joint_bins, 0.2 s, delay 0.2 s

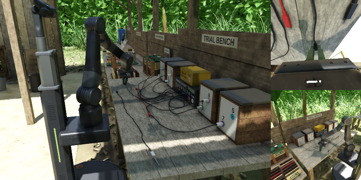R joints -53 23 97 26 45 -64, 328 374 49, -8 42 -90, -98 -18 0, 12. Torso joints 325. Base. Camera 151 -1291 512, 15 94 -30, 99 -17 -3

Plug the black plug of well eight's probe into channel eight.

149 115 135 122 129 145 0 128 128 128 128
